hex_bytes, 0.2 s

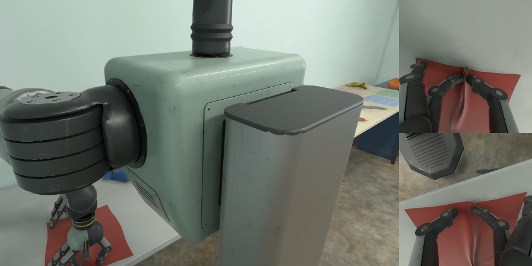R -306 666 556, -4 100 -3, -89 -4 -45, 24, tips 0 -23 144, 23 102 129, 0 19 147, -23 103 129. L -428 666 766, -5 100 -4, 82 6 57, 1, tips 0 10 143, 23 -79 145, 0 -9 146, -23 -88 140. Base. Camera 684, 1 41 91, 100 -2 0

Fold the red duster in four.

7FD7D57FE7F4807800DD780081F8008008008008007DD800800800800800800800800800800FFF800800800800800800800800800800800800800800800
